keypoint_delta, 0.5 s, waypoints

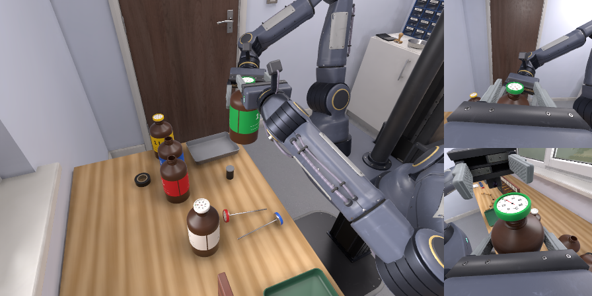R 71 392 670, -11 50 -86, -99 0 12, 93. L 84 294 642, -22 2 98, 98 0 22, 68. Camera 764, 0 64 77, 100 0 0

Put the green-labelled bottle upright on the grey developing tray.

R471561575442501493481501525 L504485483501500499501500500
